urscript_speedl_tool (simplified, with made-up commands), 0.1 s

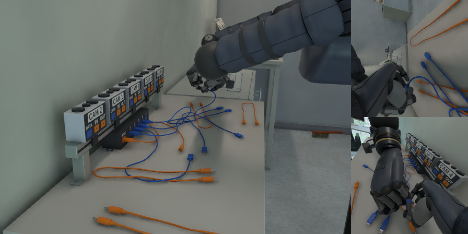R 113 320 1322, 19 94 -29, -75 -5 -66, 3, tips 19 33 106, 18 59 108, 7 44 66, -10 42 58, -21 41 53. L 128 319 1308, -48 73 48, -75 -5 -66, 8, tips 18 -30 106, 18 -64 108, 6 -43 73, -10 -40 66, -21 -39 59. Base. Camera 397, 0 31 95, 100 -1 0

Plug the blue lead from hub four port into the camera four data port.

right: speedl(in_tool([0.000, 0.000, 0.000, 0.00, 0.00, 0.00]), a=5)
right: rq_move(254)
right: set_thumb([0.000, 0.000, 0.000])
right: set_index([0.000, 0.000, 0.000])
right: set_middle([0.000, 0.000, 0.000])
right: set_ring([0.000, 0.000, 0.000])
right: set_little([0.000, 0.000, 0.000])
left: speedl(in_tool([0.000, 0.000, 0.000, 0.00, 0.00, 0.00]), a=5)
left: rq_move(235)
left: set_thumb([0.000, 0.022, 0.012])
left: set_index([0.000, 0.000, 0.000])
left: set_middle([-0.002, 0.002, 0.015])
left: set_ring([0.000, 0.000, 0.000])
left: set_little([0.001, 0.000, 0.015])
set_base([0.000, 0.000, 0.00])
